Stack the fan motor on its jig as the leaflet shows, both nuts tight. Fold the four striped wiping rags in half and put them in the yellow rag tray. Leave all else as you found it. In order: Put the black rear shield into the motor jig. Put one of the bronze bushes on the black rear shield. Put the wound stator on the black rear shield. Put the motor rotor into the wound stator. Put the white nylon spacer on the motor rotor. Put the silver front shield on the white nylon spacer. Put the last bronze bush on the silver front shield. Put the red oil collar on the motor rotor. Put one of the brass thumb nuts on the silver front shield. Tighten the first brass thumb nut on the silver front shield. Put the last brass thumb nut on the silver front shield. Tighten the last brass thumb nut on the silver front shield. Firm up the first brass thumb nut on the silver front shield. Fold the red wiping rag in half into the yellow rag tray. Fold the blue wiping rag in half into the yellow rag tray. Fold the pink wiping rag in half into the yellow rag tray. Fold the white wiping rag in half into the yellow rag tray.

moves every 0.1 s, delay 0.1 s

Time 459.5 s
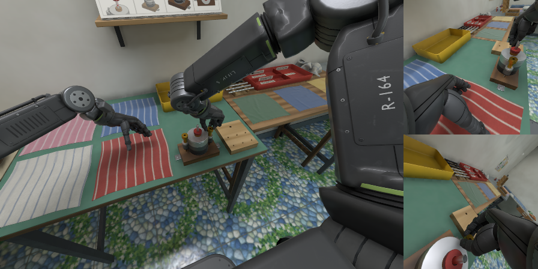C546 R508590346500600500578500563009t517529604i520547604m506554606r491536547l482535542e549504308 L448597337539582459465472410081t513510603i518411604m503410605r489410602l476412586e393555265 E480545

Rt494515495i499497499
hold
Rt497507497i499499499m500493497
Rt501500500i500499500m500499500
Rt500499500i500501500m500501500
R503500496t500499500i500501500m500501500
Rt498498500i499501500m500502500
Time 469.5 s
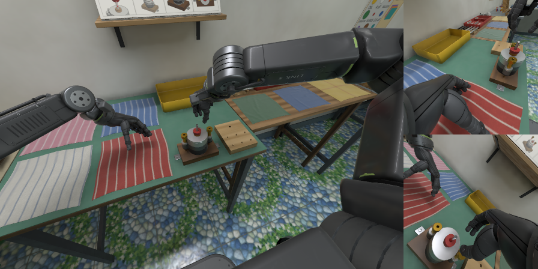C546 R500576344500600499452500588026t513520604i520559605m506559605r492534555l482533550e586522310 L448597338539582459465472410081t513510603i518411604m503410605r489410602l476412586e393555266 E480545

R469504486500490500500
R471509487500491500500e476497510
R478517490500492501500e481501509
R486524493500494501500
R493525496500496501500
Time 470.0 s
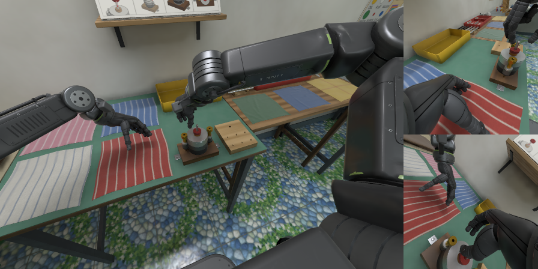C546 R488578339501600500441501581026t513520604i520559605m506559605r492534555l482533550e576520314 L448597338539583459465472410081t513510603i518411604m503410605r489410602l476412586e393555266 E480545

R497521498
R499513498500498500500
hold
hold
R500501499
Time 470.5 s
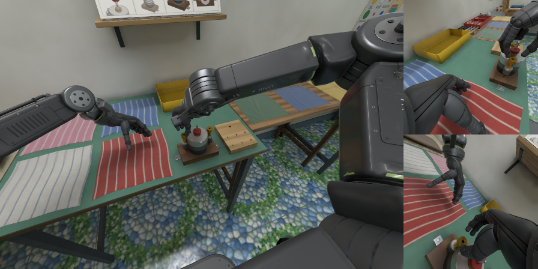C546 R486585338500600499438501578026t513520604i520559605m506559605r492534555l482533550e574523316 L448597338539582459465472410081t513510603i518411604m503410605r489410602l476412586e393555266 E480545

hold
hold
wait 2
R500504499
R500508499
R500513499
